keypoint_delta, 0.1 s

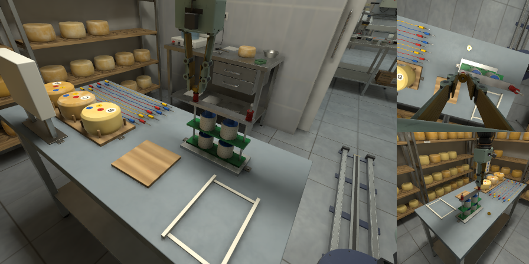R 7 243 640, 0 100 1, 89 0 -45, 29. Base. Camera 496, 3 56 83, 100 -6 0

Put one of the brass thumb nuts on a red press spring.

R500500501515500510486500490 B500500500
